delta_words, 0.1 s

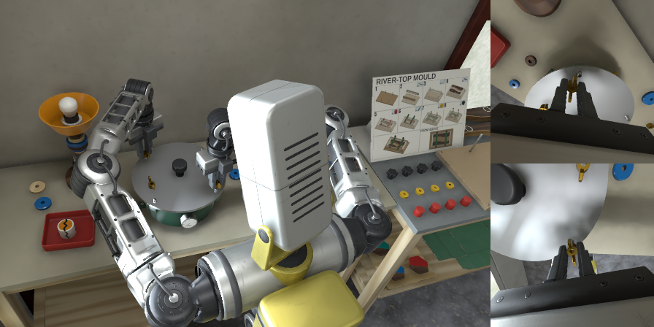R 11 836 749, 0 100 0, 83 0 55, 17. L -202 834 842, 0 100 0, 67 0 74, 17. Base. Camera 1769, 8 71 70, 99 -11 0

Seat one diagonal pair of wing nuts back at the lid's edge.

R right 0 tipaway 0 close 17 L left 2 down 2 away 15 ccw 22 close 17 B500500500
